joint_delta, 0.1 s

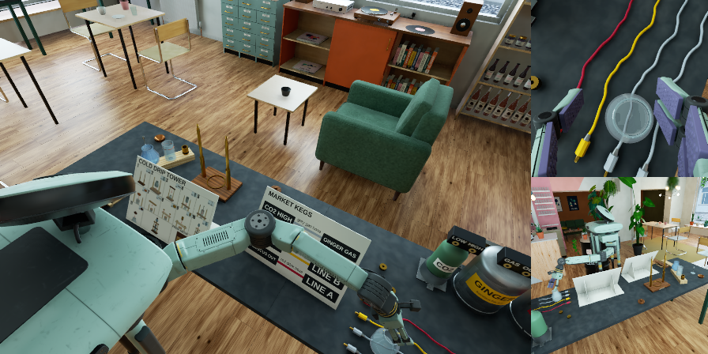R joints 31 98 90 67 104 64 -38, 551 -705 144, 25 -52 -82, -91 -42 0, 78. Torso joints 610. Base. Camera 31 -477 1073, 64 34 -69, 51 -86 5

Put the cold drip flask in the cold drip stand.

R483500503551508500473500 B500500500
